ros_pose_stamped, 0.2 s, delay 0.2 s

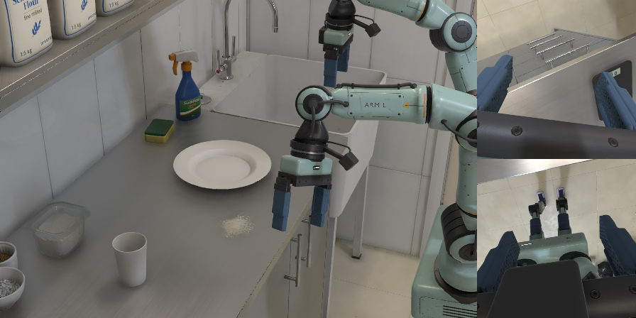R 348 -104 320, 0 0 -100, 0 -100 0, 94. L 257 445 253, -3 38 -93, 45 83 32, 94. Camera -82 1542 1037, 34 -80 -49, -92 -39 0
right_pose: {position: {x: 0.3482, y: -0.1044, z: 0.3200}, orientation: {x: 1.000, y: 0.000, z: 0.001, w: 0.000}}
right_gripper: {position: 0.0940}
left_pose: {position: {x: 0.2566, y: 0.4450, z: 0.2526}, orientation: {x: -0.223, y: -0.956, z: -0.183, w: 0.059}}
left_gripper: {position: 0.0940}

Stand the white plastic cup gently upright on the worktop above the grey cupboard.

right_pose: {position: {x: 0.3480, y: -0.1047, z: 0.3205}, orientation: {x: 1.000, y: 0.000, z: 0.001, w: 0.000}}
left_pose: {position: {x: 0.3079, y: 0.4331, z: 0.2348}, orientation: {x: -0.339, y: -0.891, z: -0.288, w: 0.090}}
